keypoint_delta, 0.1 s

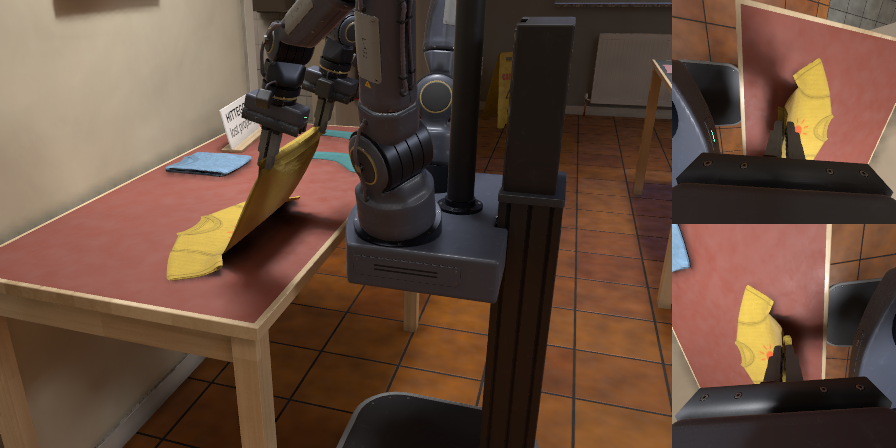R -43 344 1404, -26 96 9, 90 27 -33, 4. L -139 344 1140, -25 96 10, -91 -27 32, 5. Base. Camera 1364, -1 38 92, 100 2 0

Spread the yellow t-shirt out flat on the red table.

R513473494487494507495499504 L513472495487494505495499502 B500500500
